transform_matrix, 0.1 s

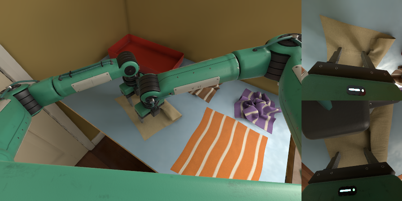R 452 35 17, 12 2 -99, 67 -74 6, 76. L 530 95 17, -3 -12 -99, 66 -75 7, 64. Base. Head 4 54. Camera 128 6 575, 58 4 -81, 7 -100 0
right matrix: 0.735 0.667 0.121 0.452 0.669 -0.743 0.024 0.035 0.106 0.063 -0.992 0.017; gripper: 0.076
left matrix: 0.748 0.663 -0.032 0.530 0.656 -0.746 -0.117 0.095 -0.102 0.067 -0.993 0.017; gripper: 0.064
base: 0.000 0.000 0.000
head: 0.071 0.942

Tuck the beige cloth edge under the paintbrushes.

right matrix: 0.735 0.666 0.128 0.450 0.670 -0.742 0.018 0.037 0.107 0.072 -0.992 0.016; gripper: 0.070
left matrix: 0.748 0.663 -0.027 0.527 0.655 -0.745 -0.125 0.097 -0.103 0.076 -0.992 0.016; gripper: 0.058
